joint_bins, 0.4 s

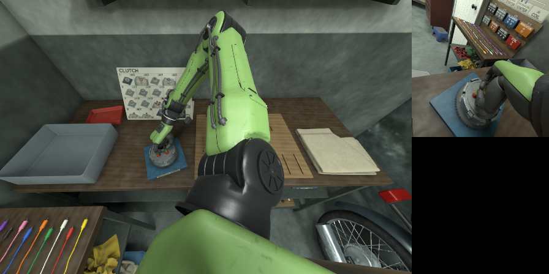R joints -50 118 106 30 68, 391 -307 95, -6 11 -99, 41 91 7, 0, tips 17 36 106, 18 56 108, 7 45 62, -10 42 56. Torso joints 736. Base. Head -66 52. Camera 80 -69 634, 25 -56 -79, -91 -41 0

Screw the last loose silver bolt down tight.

128 128 128 128 128 12 128 127 128 127 132 128 128 127 133 128 127 132 128 128 128 128 128 128
